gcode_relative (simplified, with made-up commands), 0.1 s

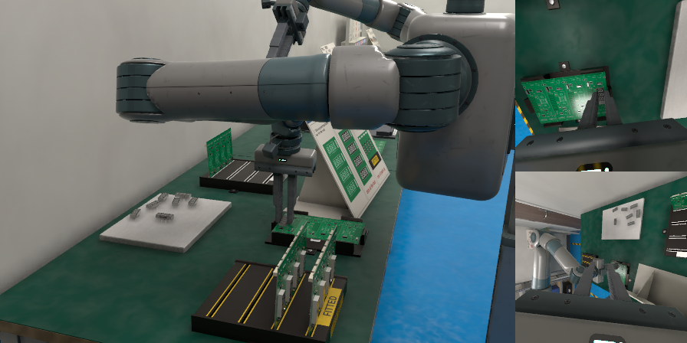R 511 -200 367, -2 71 -71, 1 -71 -71, 30. L 397 -36 43, 4 -10 -99, 98 18 2, 15. Base. Camera -68 1005 516, 44 -85 -30, -89 -46 1

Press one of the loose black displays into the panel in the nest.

T1 G91 G1 X-0.1 Y-0.3 Z0.0
T2 G91 G1 X1.0 Y1.8 Z0.1 A0.0 B0.0 C0.0 S0.3
